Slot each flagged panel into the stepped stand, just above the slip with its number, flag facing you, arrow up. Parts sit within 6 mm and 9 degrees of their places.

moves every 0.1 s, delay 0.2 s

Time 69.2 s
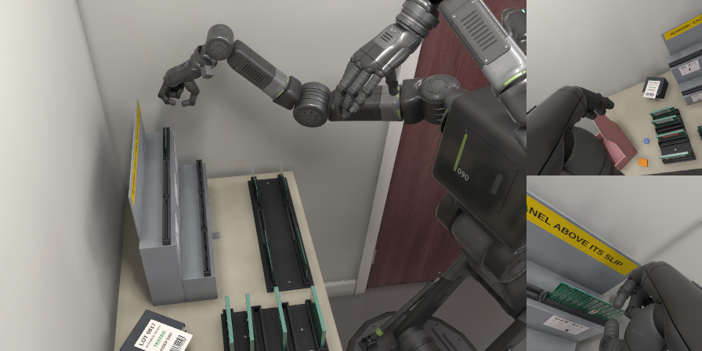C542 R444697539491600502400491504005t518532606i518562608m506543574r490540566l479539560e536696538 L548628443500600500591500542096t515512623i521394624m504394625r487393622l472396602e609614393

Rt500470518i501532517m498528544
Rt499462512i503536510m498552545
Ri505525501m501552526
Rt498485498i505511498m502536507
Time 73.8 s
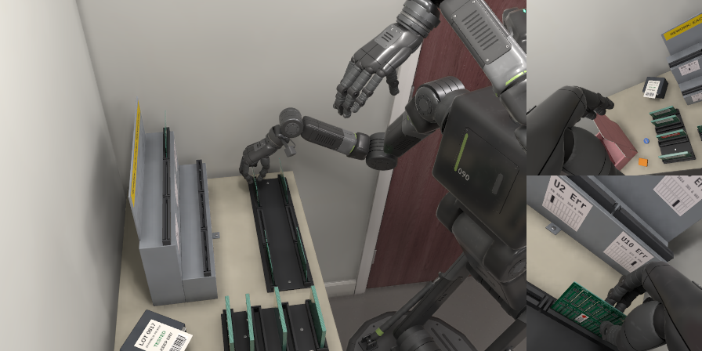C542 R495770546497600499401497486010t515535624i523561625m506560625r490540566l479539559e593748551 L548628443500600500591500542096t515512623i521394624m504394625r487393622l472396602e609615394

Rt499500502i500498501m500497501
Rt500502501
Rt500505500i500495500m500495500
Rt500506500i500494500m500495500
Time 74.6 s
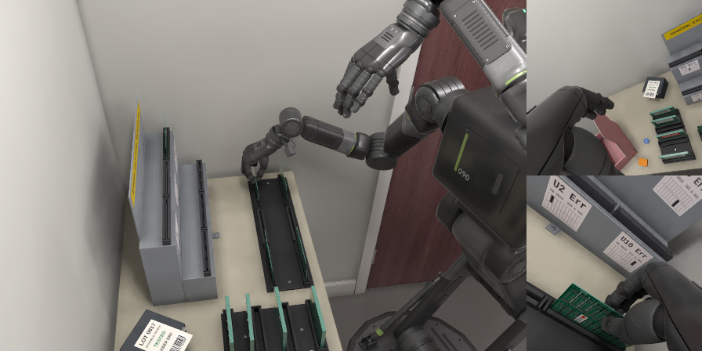C542 R495770546497600499401497486000t515540625i524553626m506553626r490540566l478539560e593748551 L548628443500600500591500542096t515512623i521394624m504394625r487393622l472396602e609615394

Rt502517493i498493497m499492496
Rr500500497l501501497
Rm499492496r500500497l501500497
R501494499t502515494r500500497l500500498
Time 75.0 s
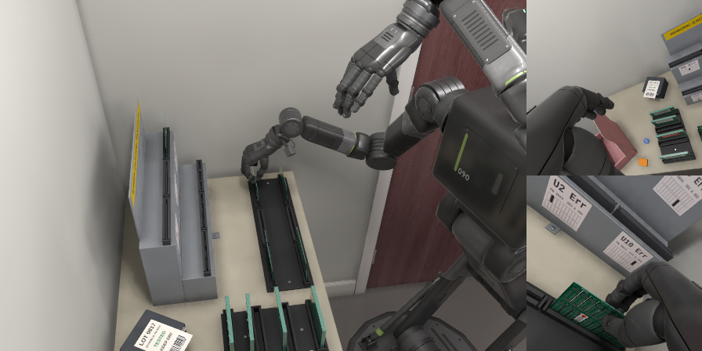C542 R495770546497600499401497486000t515542624i523553625m506553625r490540563l479539557e593748551 L548628444500600500591500542096t515512623i521394624m504394625r487393622l472396602e609615394

R501486500r500500497l500500498e495498500
R499476496
R496470489r500501497l500501498
R492468477
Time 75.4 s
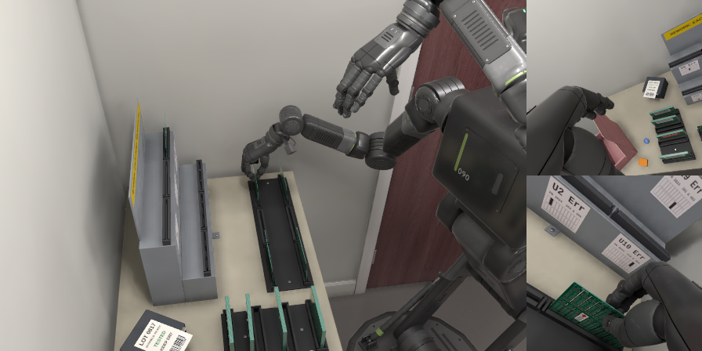C542 R495767546497600499401497486000t515542624i523553625m506553625r491540560l479540554e593747551 L548628444500600500591500542096t515512623i521394624m504394625r487393622l472396602e609614394

R486469463
R482471452501500500500r499501499l500501498
R480473446502500501500
R480476445
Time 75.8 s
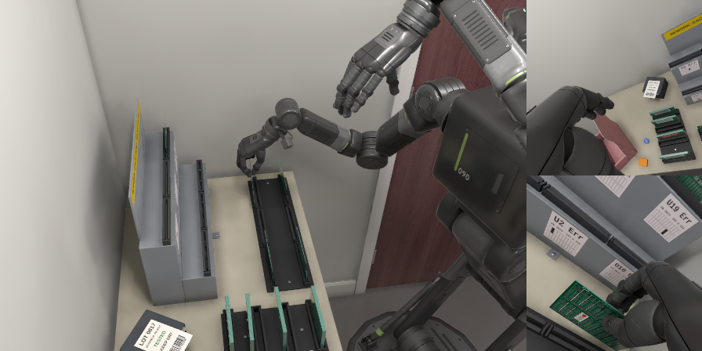C542 R491755536497600499401497486000t515542624i523553625m506553625r491541557l479540552e585746550 L548628444500600500591500542096t515512623i521394624m504394625r487393622l472396602e609614393

R480478444502500502500r500501499
R480480444502500502500
R481481443502500502500
R480482444502500502500
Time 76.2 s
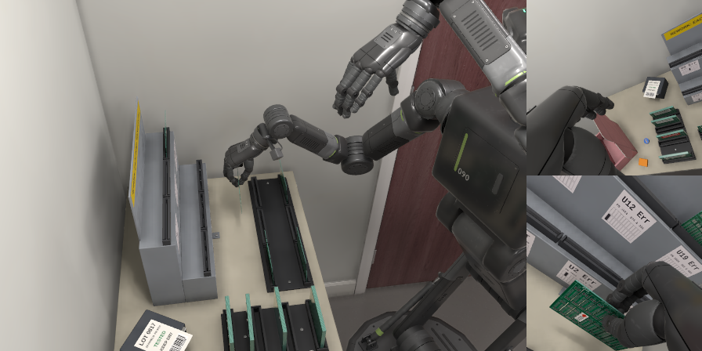C542 R483746515495600503401496486000t515542624i523553625m506553625r490542556l478541551e571743541 L548628443500600500591500542096t515512623i521394624m504394625r487393622l472396602e609614394

R480483443
R480484443502500502500
R480486443
R480488444
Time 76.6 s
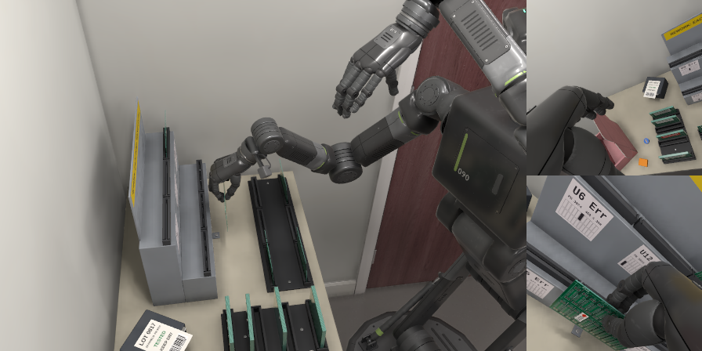C542 R474740493494600505401495486000t515542624i523553625m506553625r490542556l478541551e559738526 L548628443500600500591500542096t515512623i521394624m504394625r487393622l472396602e609614394

R481491444501499501500
R484496453
R489502465
R494505480
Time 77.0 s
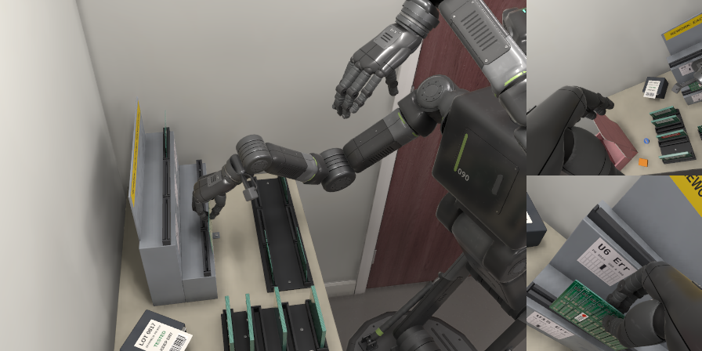C542 R466736471493599507401494485000t515542624i523553625m506553625r490542556l478541551e551730510 L548628443500600500591500542096t515512623i521394624m504394625r487393622l472396602e609614394

hold
hold
hold
hold
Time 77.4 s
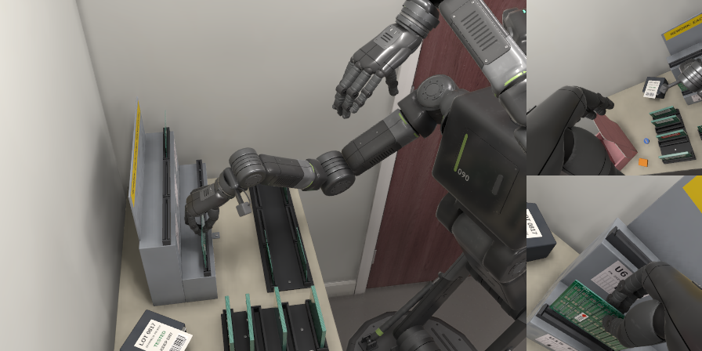C542 R463738464493599507401494485000t515542624i523553625m506553625r490542556l478541551e549727503 L548628443500600500591500542096t515512623i521394624m504394625r487393622l472396602e609614394

hold
hold
hold
R502499500
hold
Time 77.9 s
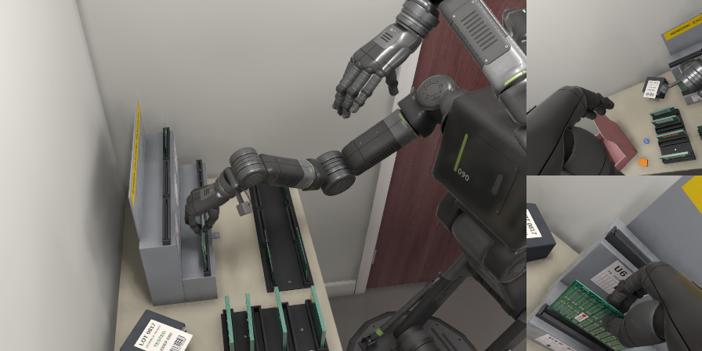C542 R463738464492599507401493485000t515542624i523553625m506553625r490542556l478541551e549727504 L548628443500600500591500542096t515512623i521394624m504394625r487393622l472396602e609614394

hold
Rt501515494i500494498m499492496r500501499
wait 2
R502501500501498502500
R502504500502496503500
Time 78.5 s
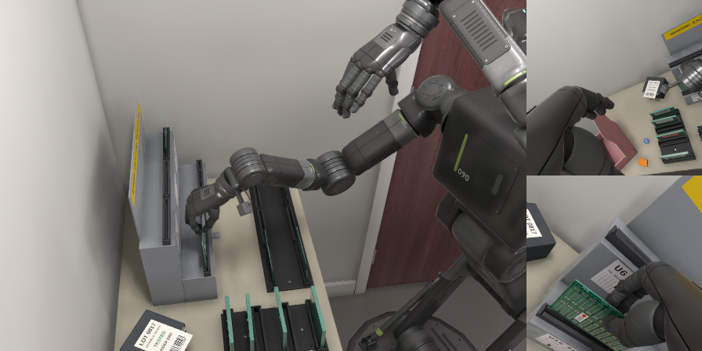C542 R464738464492599507401493485000t515542624i524553625m506552625r490543556l478541551e549727504 L548628443500600500591500542096t515512623i521394624m504394625r487393622l472396602e609614394

R502507500
R501507499501498501500
R502508499
R502508499
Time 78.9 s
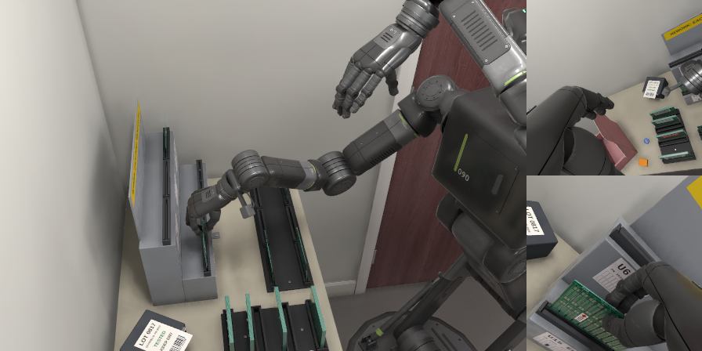C542 R464740464490599509402491482000t515542624i524553625m505552625r490543556l478541551e550729505 L548628443500600500591500542096t515512623i521394624m504394625r487393622l472396602e609614394

R502505498
R501502497
R501503499498500500500
R501504502496500500500
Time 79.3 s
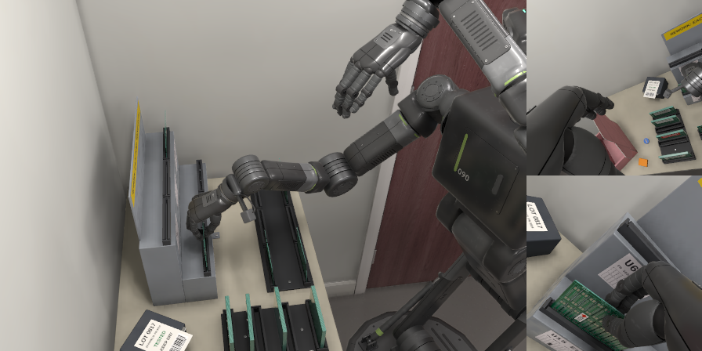C542 R464743464489599509402491481000t515542624i524553625m505552625r490543556l478541551e551730505 L548628443500600500591500542096t515512623i521394624m504394625r487393622l472396602e609614394

R501506505494500500500
R501505506493500500500
R501503505
hold
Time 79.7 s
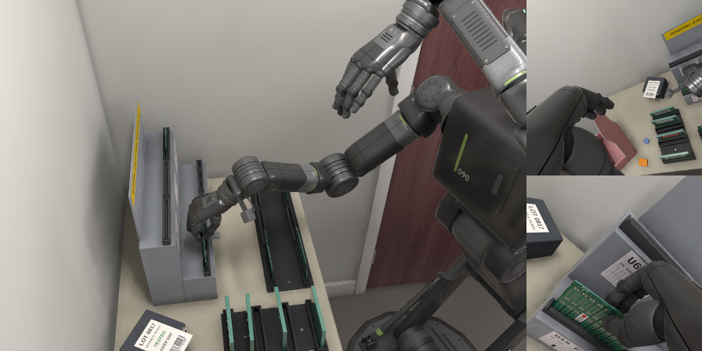C542 R464745464490599504402491481000t515542624i524553625m505552625r490543556l478541551e552732506 L548628443500600500591500542096t515512623i521394624m504394625r487393622l472396602e609614394

R501499500
hold
hold
hold
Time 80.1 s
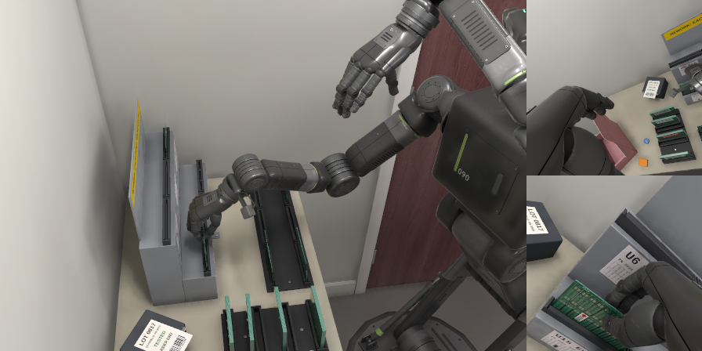C542 R464746465490599500402490482000t515542624i524553625m505552625r490543556l478541551e553733508 L548628443500600500591500542096t515512623i521394624m504394625r487393622l472396602e609614394

hold
R501500500
R501500500500500499500
hold
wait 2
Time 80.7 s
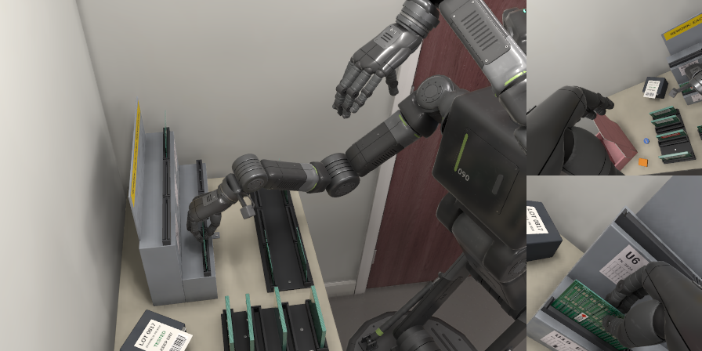C542 R463746465490599500402490482000t515542624i524553625m505552625r490543556l478541551e553733508 L548628443500600500591500542096t515512623i521394624m504394625r487393622l472396602e609614394

Rt500507498i499497499m500496498
Rt501500500i500499500m500499500
Rt500499500i500501500m500501500
Rt500499500i500502500m500502500
Rt500499500i500503500m500503500
Rt500498500i500503500m500503500
Rt500494500i500506500m500506500r500499504l500500503
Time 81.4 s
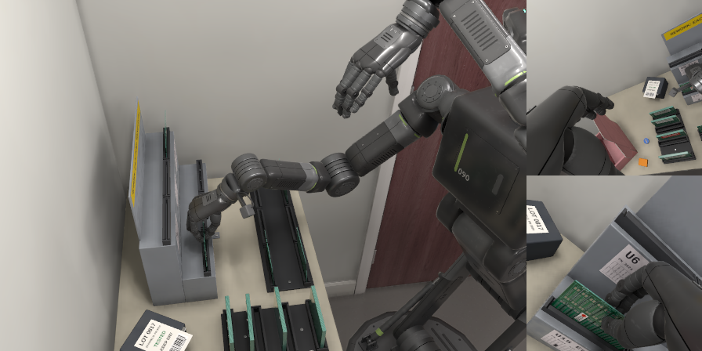C542 R463746465491600500402491482000t515540624i524554625m506554625r490543556l478541551e553732508 L548628443500600500591500542096t515512623i521394624m504394625r487393622l472396602e609614394

Rl500499503
Rt500495500r500498507l501498506
Rm501502500r500500504l500499504
R502494499t500495500i499504500m501505500r500501503l500500503
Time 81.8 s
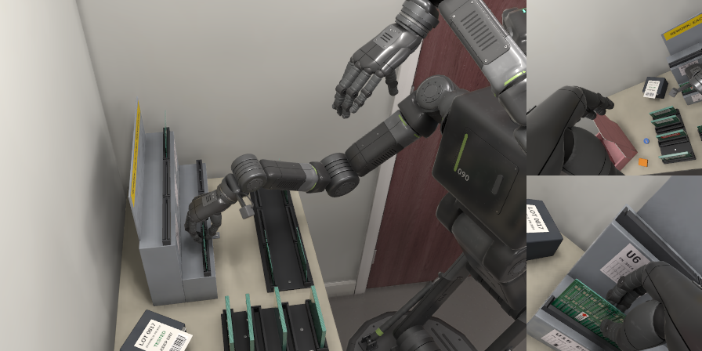C542 R463747465491600500402491482010t515535624i524560625m506559625r490542559l478541553e553733508 L548628443500600500591500542096t515512623i521394624m504394625r487393622l472396602e609614394

R501485499r500500502l500500502
R502475499
R505468500t500498500
R515472502r500499501l500500501
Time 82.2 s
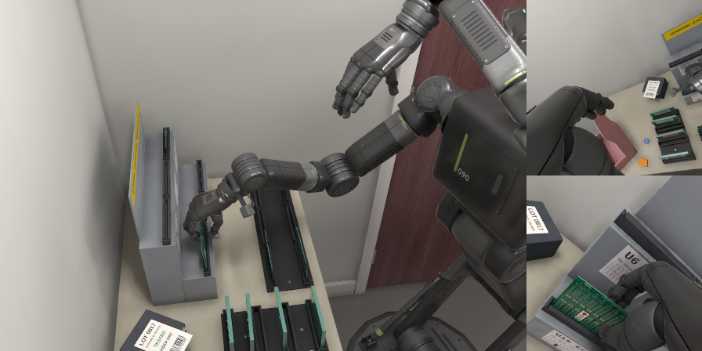C542 R464745465491600500402491482019t515530624i524564625m506564625r490542563l478540557e552732507 L548628443500600500591500542096t515512623i521394624m504394625r487393622l472396602e609614394

R530481504500501500500r500499501
R545496506500501498500r500499502
R554509507500501497500l501500501
R556520508500501497500
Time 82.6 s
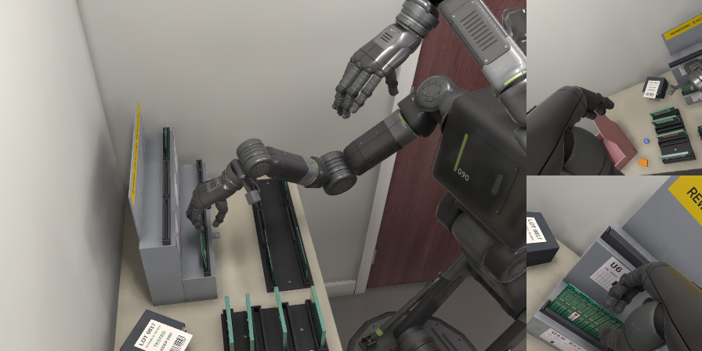C542 R469735466490600500402491482022t515528624i523565625m507565625r490541565l478540559e552731508 L548628443500600500591500542096t515512623i521394624m504394625r487393622l472396602e609614394

R554528507500502496500
R550535506500502496500
R544539505
R534538504500501498500
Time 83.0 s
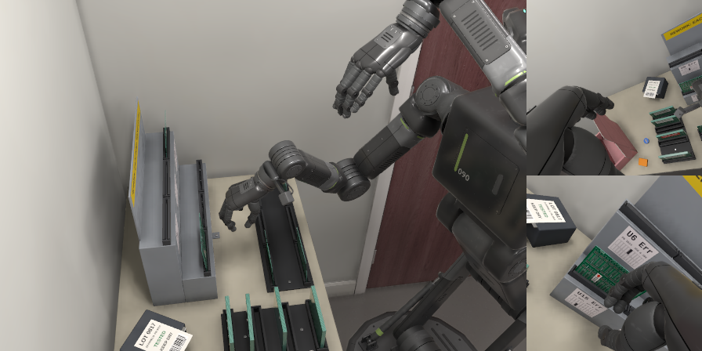C542 R489741469494600500401494484022t515528624i523565625m507565625r490540566l479539559e564743513 L548628443500600500591500542096t515512623i521394624m504394625r487393622l472396602e609614394

R523531503
R512520501
R506510500
R502502499
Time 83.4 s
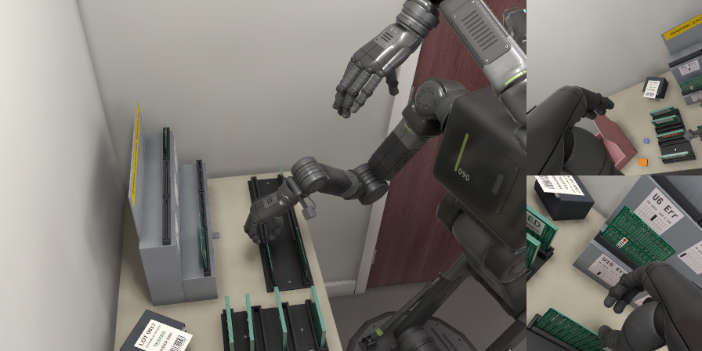C542 R503756471497600500401497486022t515528624i523565625m507565625r490540566l479539560e578751518 L548628443500600500591500542096t515512623i521394624m504394625r487393622l472396602e609614394

hold
hold
hold
hold
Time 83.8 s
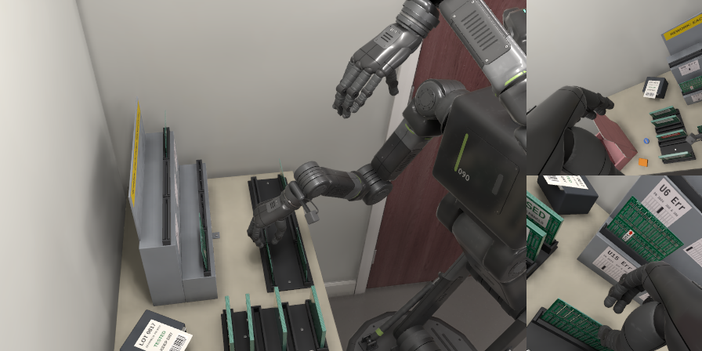C542 R504758471497600500401497486022t515528624i523565625m507565625r490540566l479539560e580752519 L548628443500600500591500542096t515512623i521394624m504394625r487393622l472396602e609614394

R500498499
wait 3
R501505499500500499500
R501512499500500498500t500502500i500498500m500498500
R502520499t500504500i500496500m500496500
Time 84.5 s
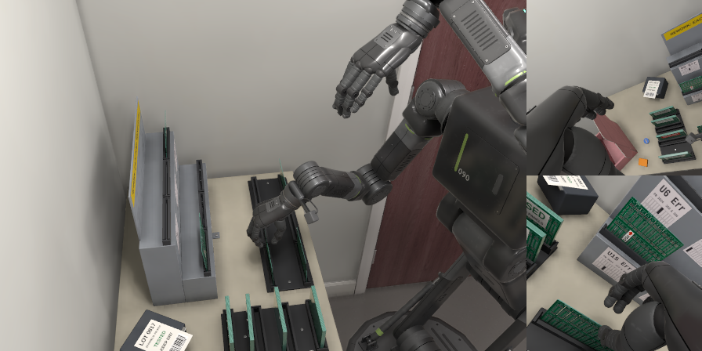C542 R504758471497600500401497486022t515528624i523565625m507565625r490540566l479539560e580752519 L548628443500600500591500542096t515512623i521394624m504394625r487393622l472396602e609614394

R504522500t500502500i500498500m500498500
R506521500t500504499m500498499r500500499
R506517500t500501500i500499500m500499500r499500500
R504509500t500503500
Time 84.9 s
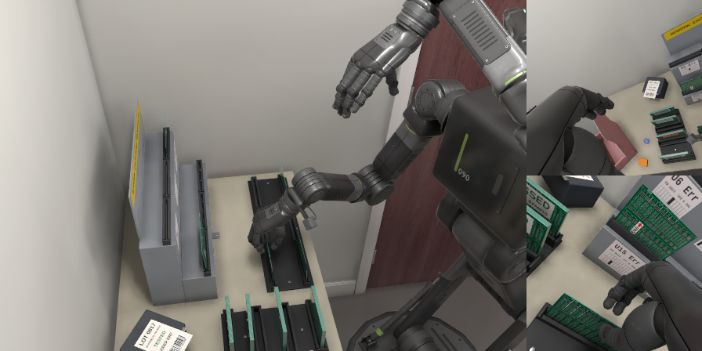C542 R504765471499600500401499486016t515531624i523562625m507562625r490540566l479539560e583753520 L548628443500600500591500542096t515512623i521394624m504394625r487393622l472396602e609614394

R502503500t501508498i500496499m500496499r500501498l500500498
Rt500500501i500499500m500499500r501500500l500499500
Rt500501500i500499500m500499500
Rt500505498i500497499m500498499r500500499l500500499
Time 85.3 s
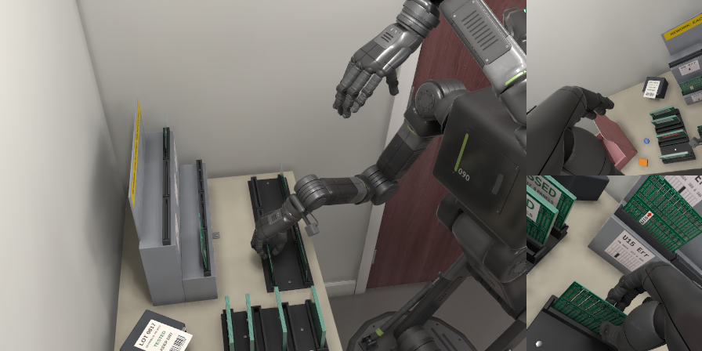C542 R506770471499600500401499486011t516535624i523561625m507561625r490540566l479540559e586754521 L548628443500600500591500542096t515512623i521394624m504394625r487393622l472396602e609614394

Rt500503500i500497500m500497500r499500500l500500501
Ri500497501m500497501l500500501
Rt499499502m500498501r500500501
Rt499502501i500496500m500496501
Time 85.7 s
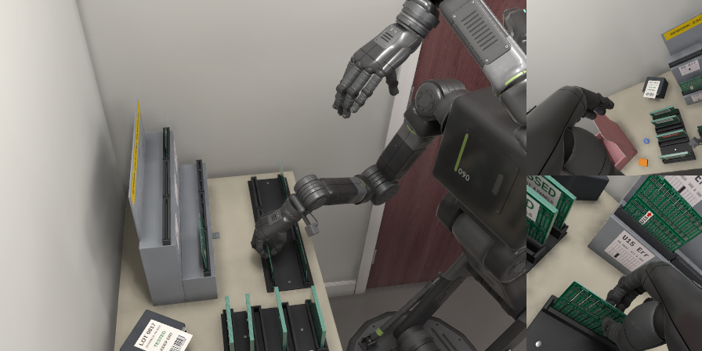C542 R506770471499600500401499486004t516539623i523558624m507558624r490540565l479539559e586754521 L548628443500600500591500542096t515512623i521394624m504394625r487393622l472396602e609614394

Rt500503500i500494500m500495500
Rt500505500i500494500m500495500
Rt501505499i500498499m500498499l500500499
Rt501512495i499496497m499496497r500500498l501500498
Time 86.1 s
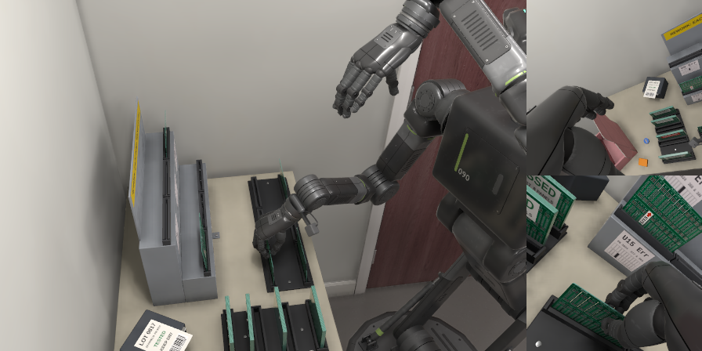C542 R506770471499600500401499486000t515539625i524554626m507554626r490540566l478539560e586754521 L548628443500600500591500542096t515512623i521394624m504394625r487393622l472396602e609614394

Rt502518492i498494496m499494496r500500497l501500497
Ri498493496m499493496r500500497
Rt502515494i498492497r500500497l501501497
Rm499492496r500500497
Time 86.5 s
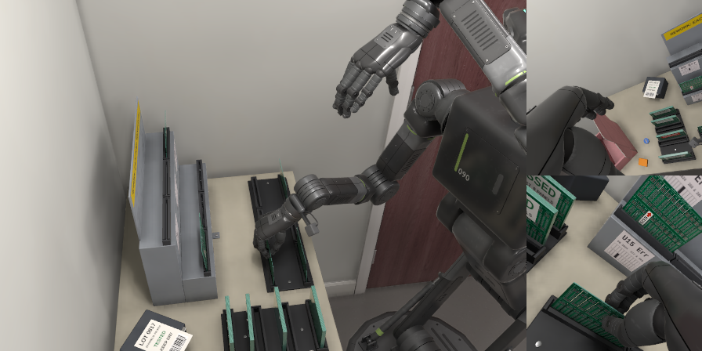C542 R506770471499600500401499486000t515542624i524553625m506553625r490540564l479539558e586754521 L548628443500600500591500542096t515512623i521394624m504394625r487393622l472396602e609614394

R501494499r500500497l501501498
R501486499r500500497l500500498
R499477502
R495472507r500501497l500500498
